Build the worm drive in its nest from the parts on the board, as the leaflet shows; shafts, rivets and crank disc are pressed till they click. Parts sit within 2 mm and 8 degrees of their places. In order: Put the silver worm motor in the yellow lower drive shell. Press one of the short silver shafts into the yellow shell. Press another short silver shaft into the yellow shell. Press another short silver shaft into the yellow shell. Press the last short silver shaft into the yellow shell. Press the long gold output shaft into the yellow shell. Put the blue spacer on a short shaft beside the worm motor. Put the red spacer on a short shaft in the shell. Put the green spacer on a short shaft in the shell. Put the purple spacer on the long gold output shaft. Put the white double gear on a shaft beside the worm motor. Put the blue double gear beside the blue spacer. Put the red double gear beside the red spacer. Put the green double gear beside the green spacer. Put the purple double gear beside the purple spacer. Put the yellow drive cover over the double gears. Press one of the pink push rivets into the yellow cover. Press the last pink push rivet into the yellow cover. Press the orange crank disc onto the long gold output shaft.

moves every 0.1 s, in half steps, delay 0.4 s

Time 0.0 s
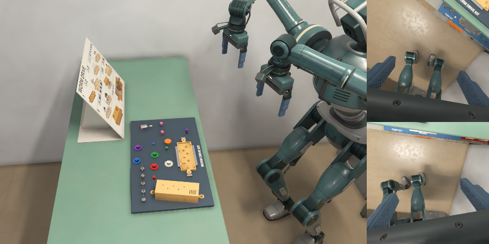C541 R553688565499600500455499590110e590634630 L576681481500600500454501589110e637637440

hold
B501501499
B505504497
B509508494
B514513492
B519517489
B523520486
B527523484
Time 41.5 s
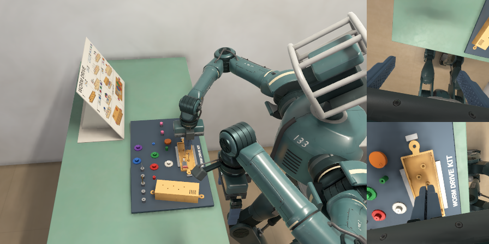C541 R509749496499600501599501512002e546686561 L530681383500600500488500599110e574646326

hold
hold
R500506500
R500510500
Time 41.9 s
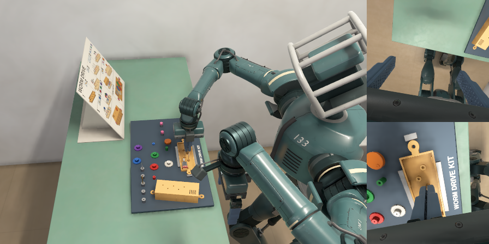C541 R509750496499600501599501512002e546686561 L530681383500600500488500599110e574645326

R500514500
R500516500
R500516500
hold
hold
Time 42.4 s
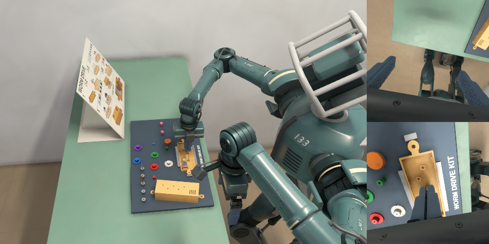C541 R509751496499600501599501512002e546686560 L531681383500600500488500599110e574645325

R500510500
R500504500
R500498500
R500494500
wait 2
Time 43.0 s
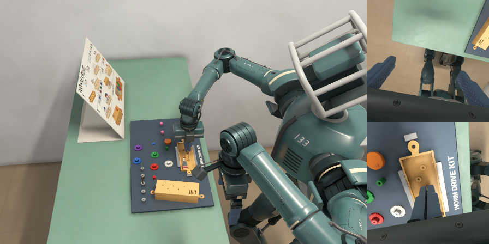C541 R509751496499600501599501512002e546686560 L531681383500600500488500599110e574645325

hold
R500502500
R500506500500502500512
hold
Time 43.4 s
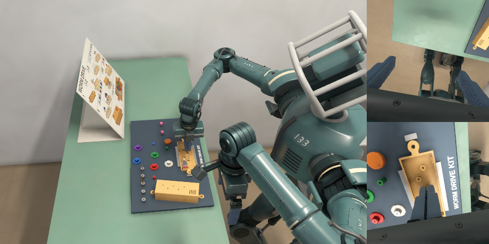C541 R509750496499600501599501512002e546686561 L530681383500600500488500599110e574645325

hold
hold
hold
hold
R500482500
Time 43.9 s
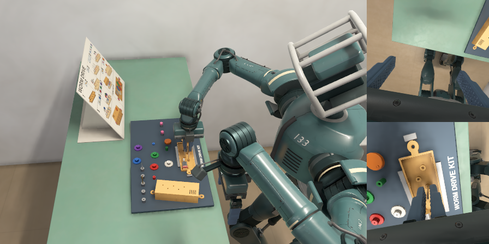C541 R509751496499600501599501511014e546686560 L530681383500600500488500599110e574645325

R500462500
R498444500
R492438497500498500503
R475454487
R453476474
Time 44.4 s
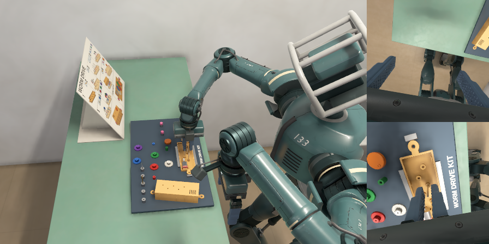C541 R509748496499600501599501511014e546685561 L530681383500600500488500599110e574645325

R430492464e448494449
R413498453500500500506e441492439
R405500451
R405500451500500502504
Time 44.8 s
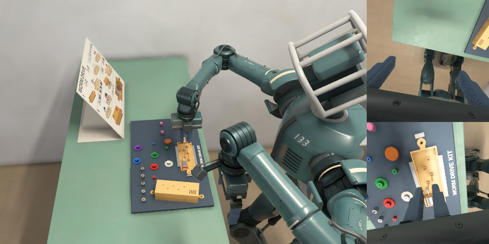C541 R503737494499600501599501512017e542682557 L530681383500600500488500599110e574645325

R405500451
R409502451
R424508461
R445514471
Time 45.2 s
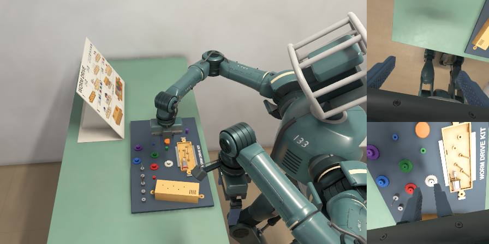C541 R486737485500600501599500512026e532681546 L530681383500600500488500599110e574646326

R470526484
R489532495
R498522500
R500508502
